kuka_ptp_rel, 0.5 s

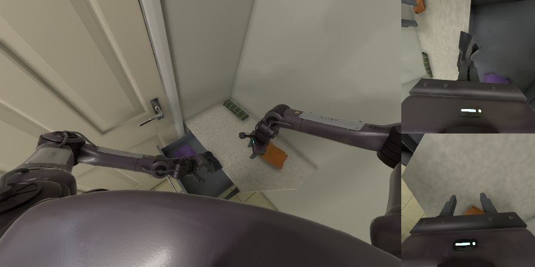R joints 81 41 -111 91 -62 -7 42, 469 -211 872, 0 1 -100, 99 12 0, 57. L joints 47 47 -107 113 4 -37 -29, 377 23 849, 47 -47 -75, -52 53 -66, 3. Torso joints 832. Base. Head 9 57. Camera 124 11 1529, 53 8 -84, 15 -99 0

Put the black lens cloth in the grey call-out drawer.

R: PTP_REL {A1 -1.21, A2 6.72, A3 1.62, A4 -3.79, A5 0.21, A6 1.55, A7 8.21}
L: PTP_REL {A1 3.63, A2 -5.42, A3 7.03, A4 -6.54, A5 -27.32, A6 -1.06, A7 16.94}
L: GRIP(0.5)
SET_torso({t1 -0.9})
